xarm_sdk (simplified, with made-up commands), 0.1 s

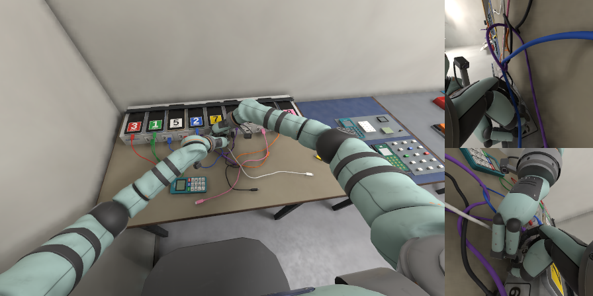R 599 -69 781, 22 7 -97, 3 100 8, 6, tips 15 25 91, 19 49 92, 6 38 53. L 578 -72 784, 75 0 -66, 0 100 0, 1, tips 15 -30 91, 15 -51 92, 5 -37 62. Base. Head -9 46. Camera 152 -13 1331, 57 -10 -82, -15 -99 2
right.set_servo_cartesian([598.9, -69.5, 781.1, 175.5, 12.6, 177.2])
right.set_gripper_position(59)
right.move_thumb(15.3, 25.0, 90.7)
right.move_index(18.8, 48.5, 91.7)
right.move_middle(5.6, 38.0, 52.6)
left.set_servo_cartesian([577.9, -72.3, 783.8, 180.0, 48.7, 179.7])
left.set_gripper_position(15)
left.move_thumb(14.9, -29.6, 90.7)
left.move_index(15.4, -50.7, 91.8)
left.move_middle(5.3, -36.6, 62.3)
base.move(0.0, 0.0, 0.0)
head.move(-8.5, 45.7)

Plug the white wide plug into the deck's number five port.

right.set_servo_cartesian([599.7, -69.3, 780.8, 175.5, 12.6, 177.2])
right.set_gripper_position(0)
right.move_thumb(16.4, 37.0, 85.7)
right.move_index(17.4, 36.3, 83.8)
right.move_middle(5.6, 37.5, 53.0)
left.set_servo_cartesian([580.5, -72.1, 780.3, 180.1, 48.8, 179.8])
left.set_gripper_position(21)
left.move_thumb(14.9, -27.1, 89.7)
left.move_index(15.8, -47.2, 89.8)
left.move_middle(5.3, -36.7, 62.1)
